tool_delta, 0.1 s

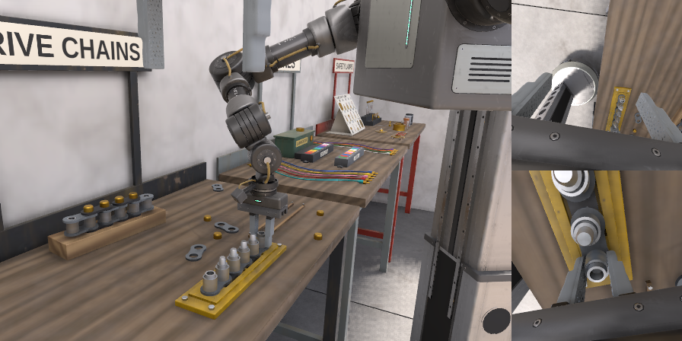R 25 402 884, 0 100 0, -89 0 46, 26. L -52 -8 377, 0 100 0, -83 0 56, 110. Base. Camera 440, 1 25 97, 100 -3 0

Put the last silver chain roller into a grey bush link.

R500500500500500500513 L500500500 B500500500
